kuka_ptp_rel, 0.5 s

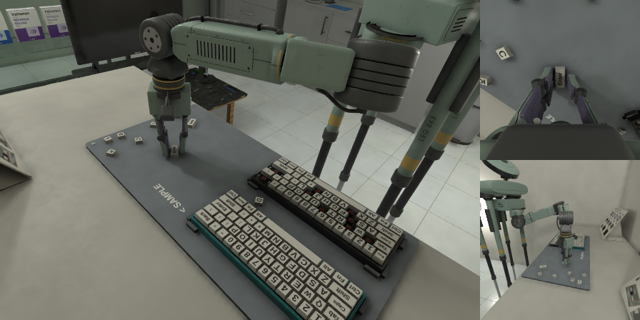R joints -30 107 92 98 -107 -86 53, 712 -178 32, 0 0 -100, -86 51 0, 26. Torso joints 618. Camera 949 334 440, -51 -59 -62, -79 60 8

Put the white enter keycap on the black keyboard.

PTP_REL {A1 -0.07, A2 -0.04, A3 0.01, A4 0.01, A5 0.02, A6 0.00, A7 0.06}
GRIP(13.0)
